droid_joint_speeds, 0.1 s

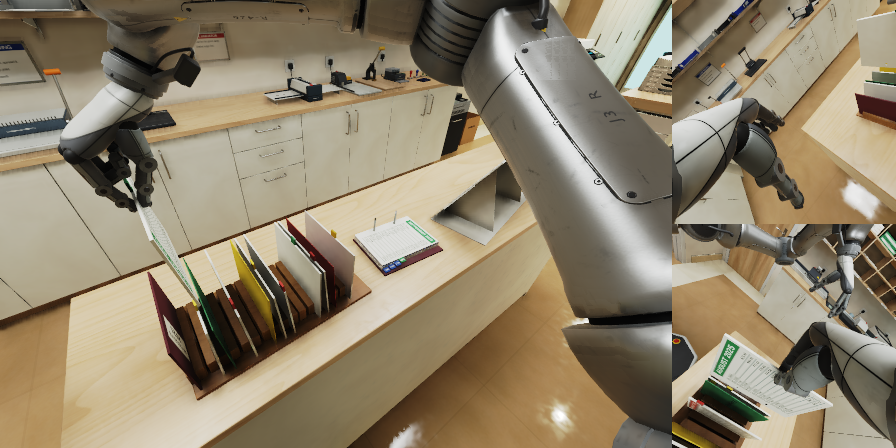R joints 118 30 -80 85 140 -61 -41, 526 175 370, 5 -2 -100, -41 91 -4, 0, tips 18 45 133, 18 58 135, 7 48 68, -11 46 60. L joints 0 84 45 129 91 -99 36, 429 501 377, 0 0 -100, -100 -1 0, 104, tips 9 10 133, 25 -112 135, 6 -113 135, -11 -113 131. Torso joints 736. Base. Head -14 38. Camera 138 -16 587, 76 -19 -62, -24 -97 0

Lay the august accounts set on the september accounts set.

[0.00, 0.51, -0.05, 0.45, -0.16, -0.23, -0.55, 1.00, 0.000, 0.000, 0.000, 0.000, 0.000, 0.000, 0.000, 0.000, 0.000, 0.000, 0.000, 0.000, 0.02, 0.02, 0.02, -0.03, 0.03, -0.02, -0.01, 0.00, 0.000, 0.000, 0.000, 0.000, 0.000, 0.000, 0.000, 0.000, 0.000, 0.000, 0.000, 0.000, -0.017, 0.000, 0.000, 0.00, 0.00, 0.00]
